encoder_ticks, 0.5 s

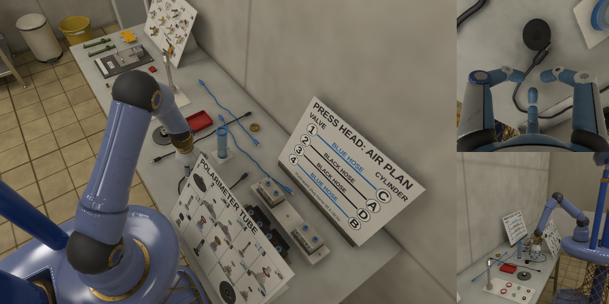R joints -38 45 4 114 -19 17 125, 395 282 27, 10 3 -99, 40 -92 1, 28, tips 0 -22 132, 19 11 133, -19 11 133. Torso joints 593. Base. Camera 201 -321 982, 30 51 -81, 86 -50 0
1619,2561,2098,3343,1831,2238,3471,28,0,-22,132,19,11,133,-19,11,133,593,0,0,2048

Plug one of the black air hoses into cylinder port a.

1615,2583,2092,3337,1825,2220,3464,28,0,-22,132,19,11,133,-19,11,133,593,0,0,2048
